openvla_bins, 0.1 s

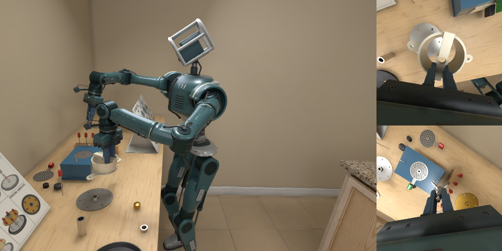R -508 -38 1106, -25 96 14, -76 -28 58, 13. L -317 137 866, -8 94 33, 39 -28 88, 17. Base. Camera 606, 8 -94 -33

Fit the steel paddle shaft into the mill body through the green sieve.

129 140 113 130 120 124 0 128 128 128 128 128 128 1 128 128 128
